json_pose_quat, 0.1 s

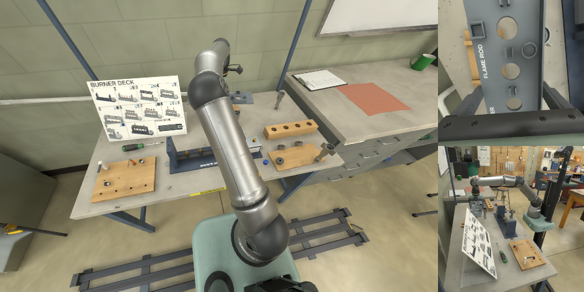R 667 -10 169, 1 0 -100, -98 19 -1, 100. Base. Camera 6 135 636, 59 -12 -80, -20 -98 0
{"arm": {"position": [0.667, -0.010, 0.169], "rotation": [0.004, -0.638, 0.770, -0.001], "gripper": 0.100}, "base": [0.000, 0.000, 0.000]}

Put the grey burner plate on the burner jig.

{"arm": {"position": [0.616, 0.014, 0.198], "rotation": [0.004, -0.651, 0.759, -0.001], "gripper": 0.090}}
